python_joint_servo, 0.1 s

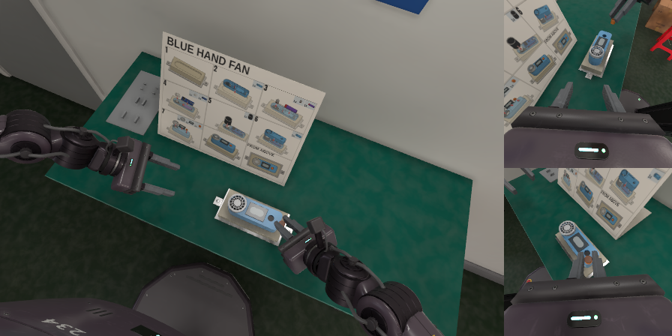R joints 55 84 -91 132 -18 -9 -118, 389 -146 126, 41 59 -69, 82 -57 0, 15. L joints 90 82 -124 127 -21 10 -127, 381 142 138, 23 -73 -65, -95 -30 0, 57. Torso joints 732. Base. Camera 227 -87 776, 38 9 -92, 38 -92 6
right.servo_j([0.956, 1.462, -1.596, 2.302, -0.314, -0.156, -2.065])
right.gripper.move(0.015)
left.servo_j([1.576, 1.430, -2.166, 2.211, -0.364, 0.175, -2.210])
left.gripper.move(0.057)
torso.move(0.732)
base.move(0.000, 0.000, 0.000)

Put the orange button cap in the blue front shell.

right.servo_j([1.081, 1.361, -1.679, 2.250, -0.362, -0.143, -2.046])
right.gripper.move(0.010)
left.servo_j([1.578, 1.434, -2.165, 2.215, -0.368, 0.174, -2.210])
torso.move(0.731)
